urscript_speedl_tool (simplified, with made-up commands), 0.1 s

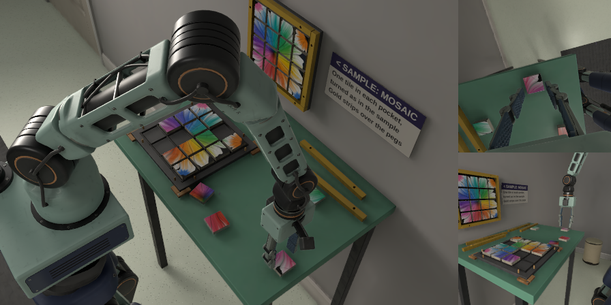R 119 986 559, 0 100 0, -80 0 -60, 54. Base. Camera 1035, 0 75 66, 100 0 0

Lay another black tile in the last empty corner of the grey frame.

speedl(in_tool([0.002, 0.002, 0.071, 0.00, 0.00, 0.00]), a=5)
rq_move(155)
set_base([0.000, 0.000, 0.00])
